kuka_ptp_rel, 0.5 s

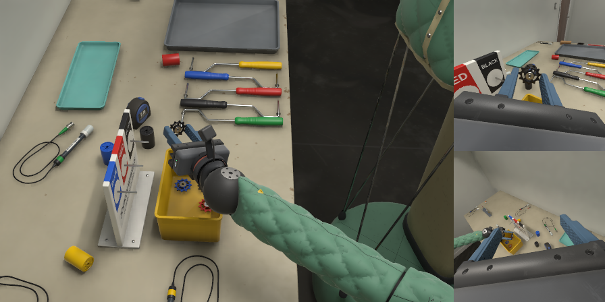R joints 41 71 -16 140 -109 57 30, 622 -269 1368, 74 53 -40, 57 -82 -3, 110. L joints 32 47 -54 110 -54 24 -92, 710 55 981, 30 -95 -10, -92 -26 -29, 40. Torso joints 788. Camera 782 883 1762, -15 -69 -71, -98 21 0

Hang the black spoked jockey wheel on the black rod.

R: PTP_REL {A1 0.00, A2 -0.03, A3 -0.03, A4 -0.05, A5 0.00, A6 0.00, A7 -0.04}
L: PTP_REL {A1 7.18, A2 2.56, A3 -14.31, A4 4.10, A5 -0.29, A6 -26.88, A7 13.13}
L: GRIP(30.2)
